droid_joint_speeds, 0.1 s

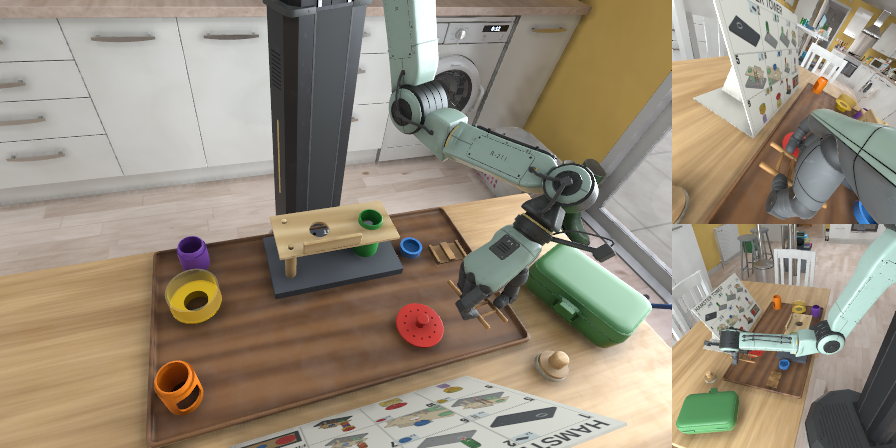R joints 2 18 82 -39 -99 102, 606 -150 71, 18 -5 -98, -29 -96 0, 24, tips 22 26 129, 22 86 131, 8 53 81, -13 50 72. Torso joints 680. Base. Camera 668 -625 659, -49 48 -73, 63 77 9

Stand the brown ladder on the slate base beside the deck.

[-0.03, -0.50, 0.89, -0.23, 0.38, 0.38, 0.92, 0.000, 0.000, 0.000, 0.000, 0.000, 0.000, 0.000, 0.000, 0.000, 0.000, 0.000, 0.000, 0.000, 0.000, 0.000, 0.00]
